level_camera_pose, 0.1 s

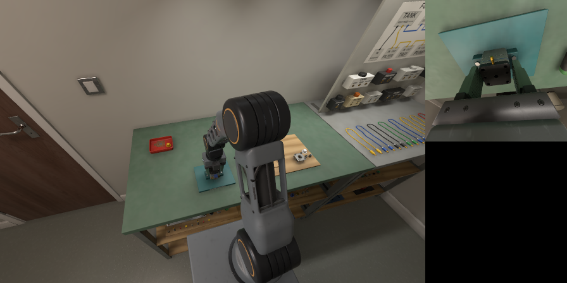R 6 648 428, 0 100 -1, 97 0 26, 56. Base. Head -15 47. Camera 714, 0 73 68, 100 0 0
R502662357500600499597500526056 B500500500 E500500

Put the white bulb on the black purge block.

R502659357500600499597500526063
